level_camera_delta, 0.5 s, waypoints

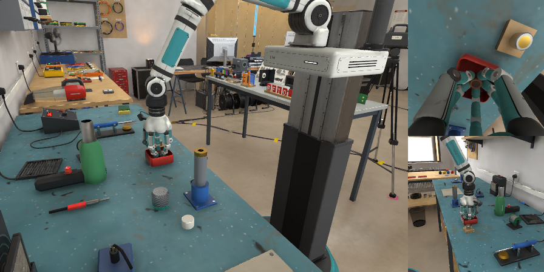R -165 431 898, 0 100 0, 100 0 -6, 19, tips 0 -18 147, 17 -5 146, 10 14 148, -11 14 147, -17 -6 147. Camera 468, 1 37 93, 100 -2 0

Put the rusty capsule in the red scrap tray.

R500500500500500500503t500499500i501500500m500501500r500501500l499500500
